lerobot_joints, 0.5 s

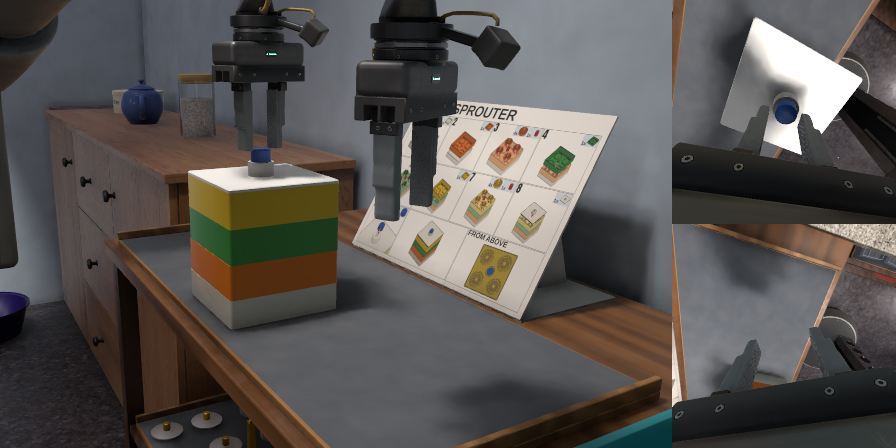R joints 140 45 -129 120 -74 29 37, 442 -344 215, 0 0 -100, -87 -50 0, 59. L joints 129 -3 -105 99 -66 36 -60, 433 -30 233, 0 0 -100, -97 -26 0, 36. Torso joints 644. Camera 99 -833 341, 47 85 -24, 88 -48 1
{"right_j1.pos": 140.1, "right_j2.pos": 45.2, "right_j3.pos": -128.6, "right_j4.pos": 120.0, "right_j5.pos": -73.6, "right_j6.pos": 28.7, "right_j7.pos": 37.4, "right_grip.pos": 54, "left_j1.pos": 129.3, "left_j2.pos": -3.4, "left_j3.pos": -104.6, "left_j4.pos": 98.8, "left_j5.pos": -66.3, "left_j6.pos": 36.2, "left_j7.pos": -60.2, "left_grip.pos": 33, "t1.pos": 644.2}

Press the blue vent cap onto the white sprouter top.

{"right_j1.pos": 140.0, "right_j2.pos": 45.3, "right_j3.pos": -128.6, "right_j4.pos": 120.1, "right_j5.pos": -73.6, "right_j6.pos": 28.6, "right_j7.pos": 37.3, "right_grip.pos": 54, "left_j1.pos": 133.7, "left_j2.pos": 10.2, "left_j3.pos": -105.3, "left_j4.pos": 107.6, "left_j5.pos": -69.4, "left_j6.pos": 38.9, "left_j7.pos": -66.3, "left_grip.pos": 54, "t1.pos": 644.2}
